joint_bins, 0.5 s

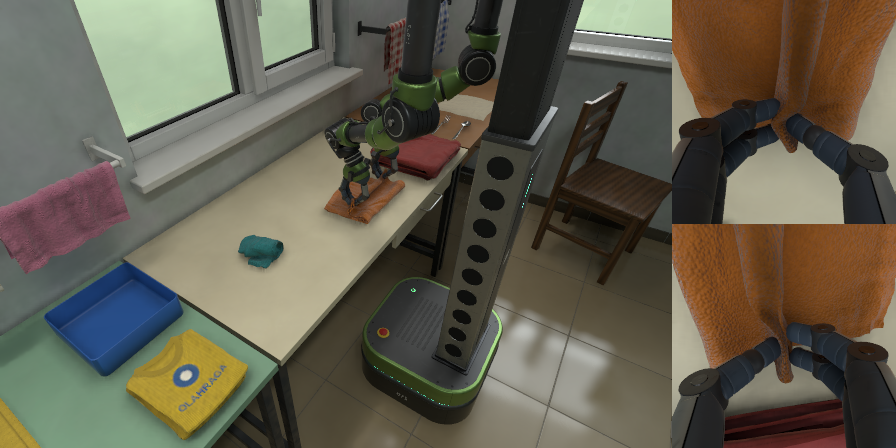R joints -24 -6 74 14 -100 23, 312 -95 204, 10 0 -99, 99 -1 10, 3, tips 0 -10 143, 12 10 145, -12 11 145. L joints -23 -6 74 13 -100 22, 312 101 203, 10 0 -100, -100 1 -10, 2, tips 0 9 143, 12 -11 145, -12 -9 145. Torso joints 842. Base. Camera -282 1031 979, 46 -64 -62, -82 -57 -3

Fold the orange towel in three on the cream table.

130 132 124 128 127 126 0 128 128 128 128 128 128 128 128 128 129 132 123 128 127 127 0 128 128 128 128 128 128 128 128 128 128 128 128 128
